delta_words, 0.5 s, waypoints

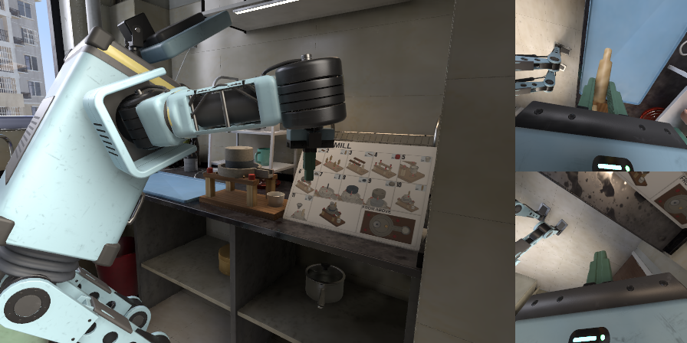R 133 162 773, 1 100 0, 99 -1 12, 0. L -398 143 1325, 3 100 -2, 59 0 81, 22. Base. Camera 363, 0 19 98, 100 -1 0

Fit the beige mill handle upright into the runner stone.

R right 0 open 1 L right 178 up 58 near 82 tipnear 17 tipright 23 close 22 B500500500
